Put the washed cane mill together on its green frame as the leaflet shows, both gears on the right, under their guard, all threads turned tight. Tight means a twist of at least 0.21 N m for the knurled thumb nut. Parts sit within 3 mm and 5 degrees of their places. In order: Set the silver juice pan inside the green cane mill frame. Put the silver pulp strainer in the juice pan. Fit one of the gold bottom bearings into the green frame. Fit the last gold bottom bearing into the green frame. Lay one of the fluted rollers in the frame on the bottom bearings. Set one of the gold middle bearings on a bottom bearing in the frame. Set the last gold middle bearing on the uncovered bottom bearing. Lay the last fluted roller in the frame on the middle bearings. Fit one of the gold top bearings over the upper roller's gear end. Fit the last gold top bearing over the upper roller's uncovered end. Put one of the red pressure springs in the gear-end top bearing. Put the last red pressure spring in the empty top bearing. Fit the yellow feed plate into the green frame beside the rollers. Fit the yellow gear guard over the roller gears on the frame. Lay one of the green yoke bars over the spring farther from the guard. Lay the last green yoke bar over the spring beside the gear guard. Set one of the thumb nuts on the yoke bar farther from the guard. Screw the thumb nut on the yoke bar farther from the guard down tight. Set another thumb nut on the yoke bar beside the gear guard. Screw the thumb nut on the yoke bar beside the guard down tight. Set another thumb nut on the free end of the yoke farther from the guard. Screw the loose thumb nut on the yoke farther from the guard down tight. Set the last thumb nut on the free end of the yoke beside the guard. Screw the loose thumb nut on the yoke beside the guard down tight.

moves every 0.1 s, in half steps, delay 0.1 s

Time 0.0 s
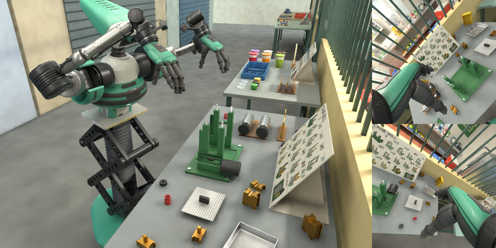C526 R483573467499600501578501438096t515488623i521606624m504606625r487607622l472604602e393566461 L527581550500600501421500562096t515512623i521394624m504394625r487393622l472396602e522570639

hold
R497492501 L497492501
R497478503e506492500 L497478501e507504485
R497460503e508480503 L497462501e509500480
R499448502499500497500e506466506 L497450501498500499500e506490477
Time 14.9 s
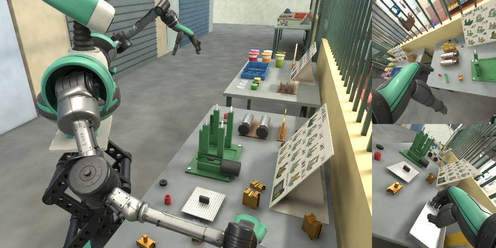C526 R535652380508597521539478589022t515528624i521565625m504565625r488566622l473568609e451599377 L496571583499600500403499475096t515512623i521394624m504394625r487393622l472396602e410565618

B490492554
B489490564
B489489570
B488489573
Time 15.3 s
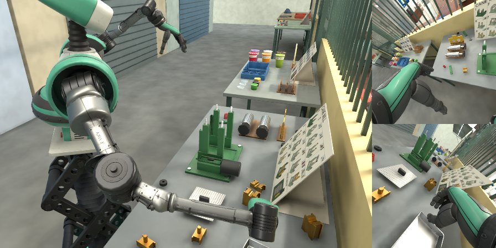C526 R546652395505597522526478594022t515528624i521565625m504565625r488566622l473568609e462599380 L479571592499600500408499461096t515512623i521394624m504394625r487393622l472396602e391565614

B488489573
B489489570
B490491563
B491493553
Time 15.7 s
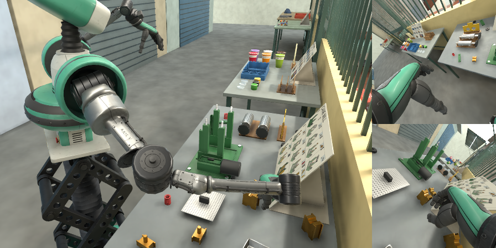C526 R561652425500597522503478597022t515528624i521565625m504565625r488566622l473568609e484599391 L449571599499600500420499440096t515512623i521394624m504394625r487393622l472396602e355565600

B493494540
B496496526
B498498512
hold
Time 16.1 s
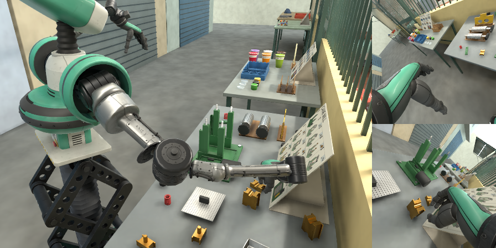C526 R565652438497597522493478597022t515528624i521565625m504565625r488566622l473568609e491599396 L435570600499600500426499432096t515512623i521394624m504394625r487393622l472396602e344565593

hold
hold
hold
hold
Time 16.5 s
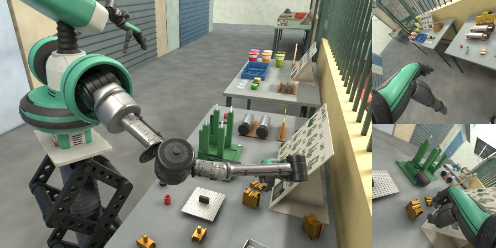C526 R565652439497597522493478597022t515528624i521565625m504565625r488566622l473568609e491599396 L435571601499600500426499432096t515512623i521394624m504394625r487393622l472396602e344565593

hold
hold
R493502483500504500500
R485502463498508499500
R476504439496512499500
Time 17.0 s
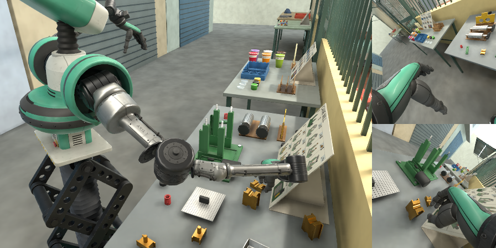C526 R564652436498598522495478597022t515528624i521565625m504565625r488566622l473568609e488598392 L435571601499600500426499432096t515512623i521394624m504394625r487393622l472396602e345565593

R469506422496514501500
R465508410496518501500
R463508408496520501500
R460510404496518501500
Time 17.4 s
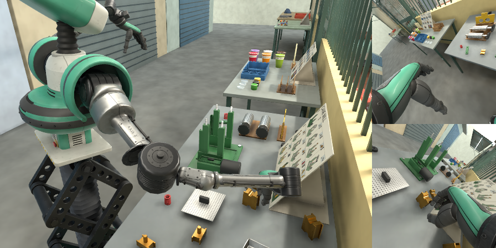C526 R558653419501598519506481598022t515528624i521565625m504565625r488566622l473568609e477596381 L435571600499600500426499432096t515512623i521394624m504394625r487393622l472396602e345565593

R461510403496518501500
R463510403493520502500
R462510405493520502500
R460510404495518503500e456500481
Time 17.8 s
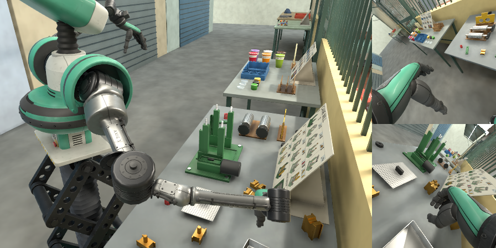C526 R550655399504599515520485597022t515528624i521565625m504565625r488566622l473568609e465598376 L435571600499600500426499432096t515512623i521394624m504394625r487393622l472396602e345565593

R461512403495518503500e463496484
R463512403493520502500
R464510406493520502500
R464508412495518503500
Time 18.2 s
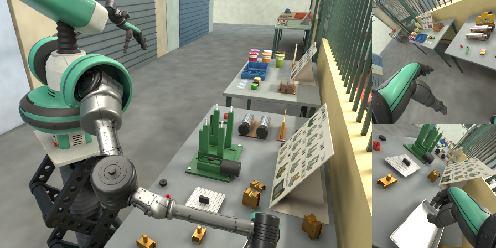C526 R543657380505599512532488594022t515528624i521565625m504565625r488566622l473568609e459597373 L435571600499600500426499432096t515512623i521394624m504394625r487393622l472396602e345565593

R468508420495516503500
R476508439497512503500
R484504461497508501500
R492500480497504501500
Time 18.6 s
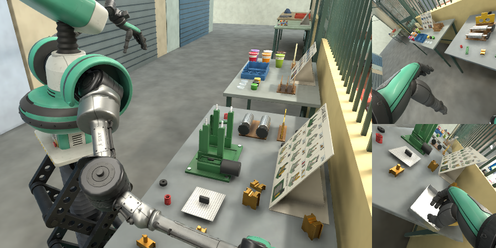C526 R537658363504600508543491590022t515528624i521565625m504565625r488566622l473568609e455597372 L435571600499600500426499432096t515512623i521394624m504394625r487393622l472396602e345565593

R496500492
R501500498
hold
hold
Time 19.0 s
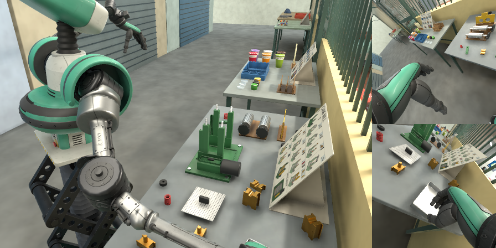C526 R536658360504600507545492589022t515528624i521565625m504565625r488566622l473568609e455597372 L435571600499600500426499432096t515512623i521394624m504394625r487393622l472396602e345565593

hold
R504516499
R507534498500498500500
R509542499
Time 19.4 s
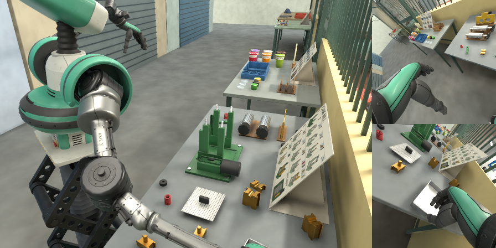C526 R536662360504600507545492589022t515528624i521565625m504565625r488566622l473568609e457598373 L435571600499600500426499432096t515512623i521394624m504394625r487393622l472396602e345565593

R507542498500498500500e528504511
R504538499
R500532500
R500518500
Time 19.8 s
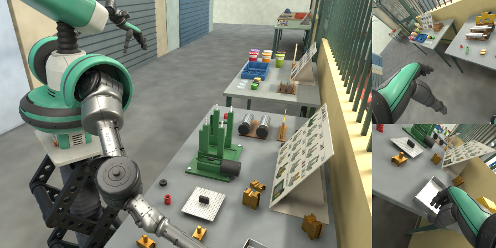C526 R537670360504600507544492590022t515528624i521565625m504565625r488566622l473568609e462599375 L435571600499600500426499432096t515512623i521394624m504394625r487393622l472396602e345565593

hold
hold
Rt500502500i500498500m500497500r500497500l500497500
Rt500504500i500496500m500495500r500495500l500495500
Ri500496500m500495500r500495500l500495500
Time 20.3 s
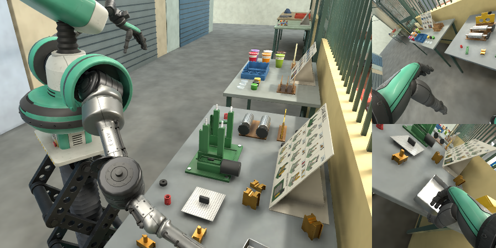C526 R537671360504600507544492590020t515529624i521564625m504564625r488565622l472567610e463600376 L435571600499600500426499432096t515512623i521394624m504394625r487393622l472396602e345565593

Rt500504500i500496500m500495500r500495500l500494500
Rt500503500i500496500m500495500r500495500l500494500
Rt500503500i500496500m500495500r500495500l500494500
Rt500503500i500495500m500494500r500494500l500494500
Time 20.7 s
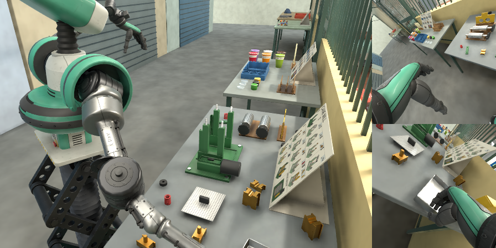C526 R537671360504600507544492590009t515533624i521559625m504557626r488558622l472559610e463600376 L435571600499600500426499432096t515512623i521394624m504394625r487393622l472396602e345565593

Rt500503500i500495500m500494500r500494500l500494500
Rt500504500i500495500
Rt500499500i500495500
Rt500506498i500497499m500499499r500496500l500497500
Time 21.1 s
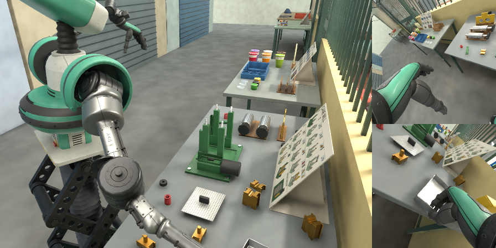C526 R537671360504600507544492590002t515536624i521554625m504551626r488552622l472553610e463600376 L435571600499600500426499432096t515512623i521394624m504394625r487393622l472396602e345565593

Rt501518493i499492496m500496497
Rt503528487i499488493m501493495
Rt503527487i499486493
Rt503526488i499485493m501491496r501494497l501499499
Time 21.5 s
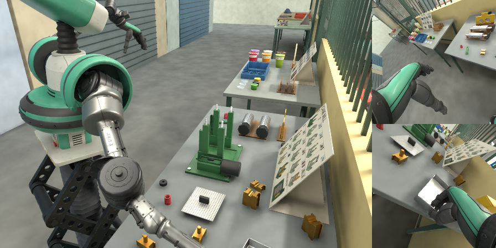C526 R537671360504600507544492590000t516539623i521553625m505551625r487549622l472550610e463600376 L435571600499600500426499432096t515512623i521394624m504394625r487393622l472396602e345565593

hold
hold
Re501508504
Re503522511
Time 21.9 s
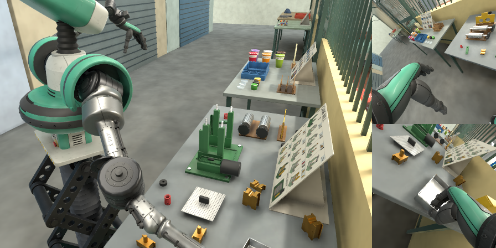C526 R537671360504600507544492590000t516539623i522552625m505550625r487548622l473549609e463600376 L435571600499600500426499432096t515512623i521394624m504394625r487393622l472396602e345565593

Re504532520
R500500500500500500500e507536523
Re511532525
Re514530528
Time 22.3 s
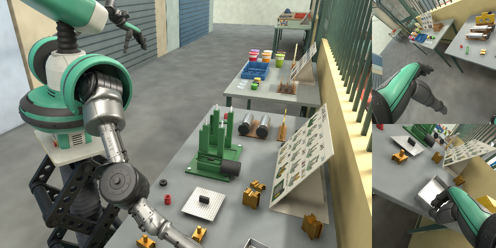C526 R537671360504600508544491590000t516539623i522553625m505550625r487547622l473549609e464607381 L435571600499600500426499432096t515512623i521394624m504394625r487393622l472396602e345565593

Re516526528
Re520524530
Re521520530
R501498503e526516530
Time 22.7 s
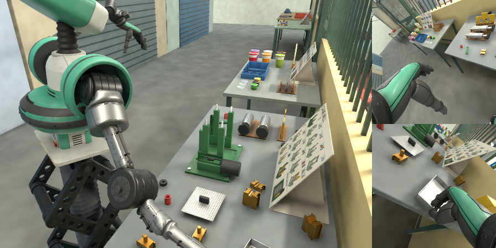C526 R537671360504600508544491590000t517539623i522553625m505550625r487547621l473549609e468612387 L435571600499600500426499432096t515512623i521394624m504394625r487393622l472396602e345565593

Re528512530
R500494500503498499500
R499486497508498496500
R498474493515496494500
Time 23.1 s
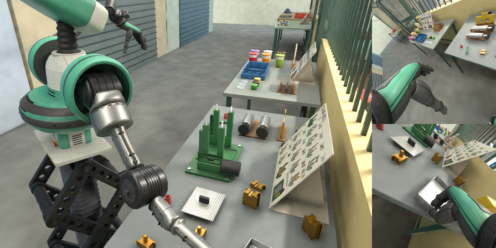C526 R537670360505599509543489590000t517540623i522553625m505550625r487547621l473549609e472613390 L435571601499600500426499432096t515512623i521394624m504394625r487393622l472396602e344565593

R497466491520496492500
R497464491520496490500t501525489i498484492m499491495
R497464491522496491500
R496468492520498492500
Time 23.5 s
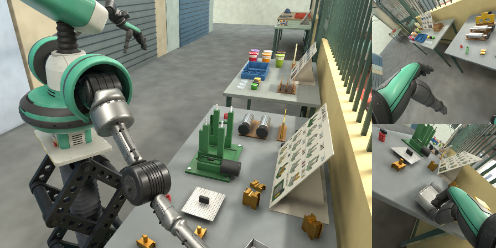C526 R537664359511597523539474588000t517541623i520555625m504550625r487547621l473549609e476603385 L435571600499600500426499432096t515512623i521394624m504394625r487393622l472396602e344565593

R497474497515498492500t500522490i500480491
R497484501508498494500
R497488501
R497494501502498501500
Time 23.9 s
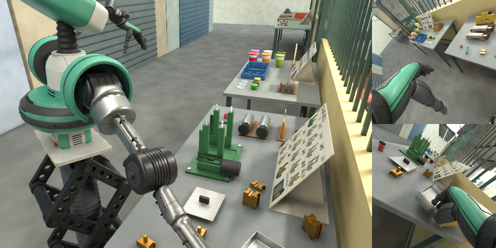C526 R537660359514594532537465586000t518541623i523555626m502549625r488546621l473549609e478595382 L435571600499600500426499432096t515512623i521394624m504394625r487393622l472396602e344565593

hold
hold
Rt497523489
hold
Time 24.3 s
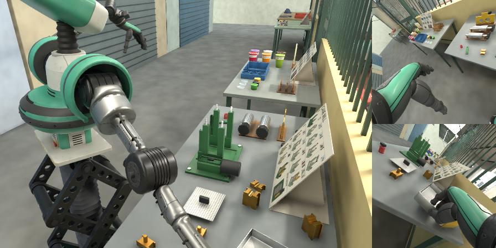C526 R537659359514594533536465586000t518540623i524554626m502549625r487547621l473549609e478595382 L435571600499600500426499432096t515512623i521394624m504394625r487393622l472396602e344565593

hold
R501496504501502498500
R499490516
R493488527503502499500
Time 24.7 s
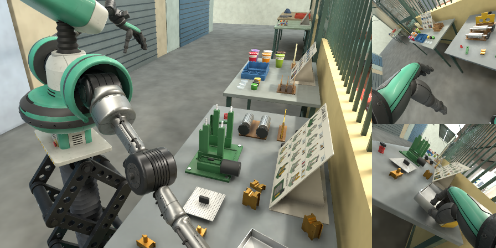C526 R537659359514594532537465586000t518540623i524554626m502549625r487547621l473549609e475604385 L435571600499600500426499432096t515512623i521394624m504394625r487393622l472396602e344565593

R493482540503504499500
R494474557503506499500t496523489i496480490m503491494e457580547
R493466571501508498500e445576545
R494462576501508498500e442562540
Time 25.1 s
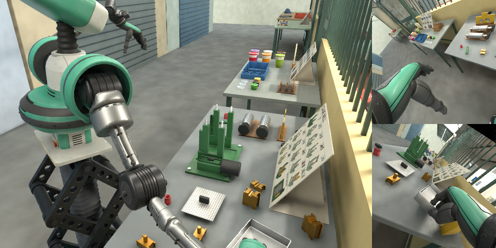C526 R535654369516593532540464585000t517541623i521554625m505550625r488547621l473549609e466621394 L435571600499600500426499432096t515512623i521394624m504394625r487393622l472396602e345565593

R495458578503508499500i500480491m499491495e442546529
R495460578503508499500e435534516
R497460579503510497500e431522504
R497460579503510497500e432510496
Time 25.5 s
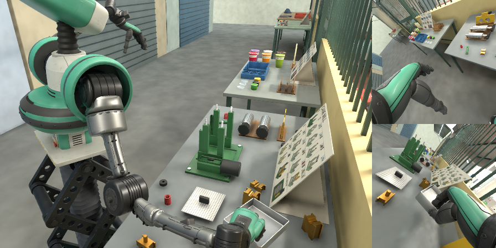C526 R534647384518594530544465583000t517540623i521554625m504550625r488546621l473549609e456628398 L435571600499600500426499432096t515512623i521394624m504394625r487393622l472396602e345565593

R495460578503508497500e446508503
R496462575503508497500e465514518
R499470561503508499500
R499478542503506499500
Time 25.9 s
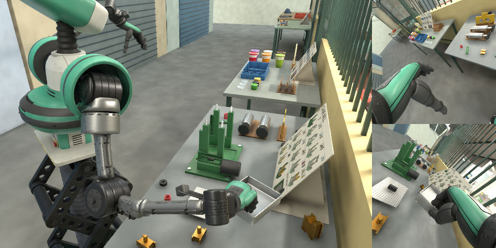C526 R533639403521593530550464579000t517540623i521554625m503550625r487547621l473549609e443631401 L435571600499600500426499432096t515512623i521394624m504394625r487393622l472396602e345565593

R499488523t496523489m501490494
R499494508
R501496503
hold
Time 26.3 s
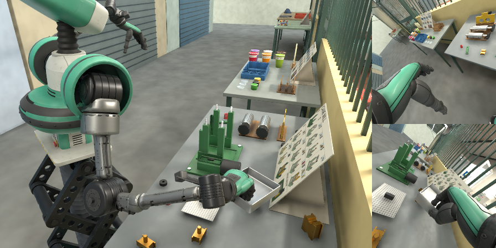C526 R533637407522593530551463578000t516540623i521554625m502549625r487547621l473549609e443632402 L435571601499600500426499432096t515512623i521394624m504394625r487393622l472396602e345565593

hold
hold
Re489492484
Rt495523489i498481490m503490493e473478461
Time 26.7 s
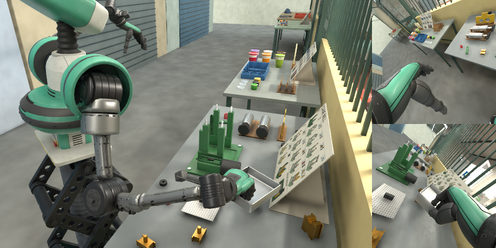C526 R533636407522593530551463578000t516540623i521554625m502549625r487547621l473549609e443632402 L435571601499600500426499432096t515512623i521394624m504394625r487393622l472396602e345565593

Re465466448
Re465460446
Rm500492495e467458447
Re471454448
